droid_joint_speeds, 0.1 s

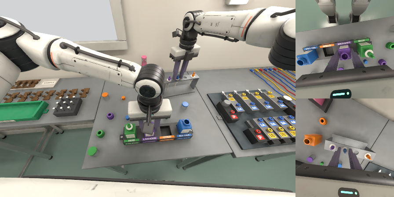R joints 105 9 -123 45 -58 81 6, 620 -150 122, 0 0 -100, 38 -92 0, 32. L joints 100 14 -101 115 95 -78 107, 324 5 76, 0 0 -100, -13 99 0, 43. Torso joints 371. Base. Camera 147 3 485, 64 3 -77, 4 -100 0

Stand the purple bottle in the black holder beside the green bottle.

[0.00, 0.00, 0.00, 0.00, 0.00, 0.00, 0.00, 0.93, 0.00, 0.00, 0.00, 0.00, 0.00, 0.00, 0.00, 0.55, 0.000, 0.000, 0.000, 0.00]
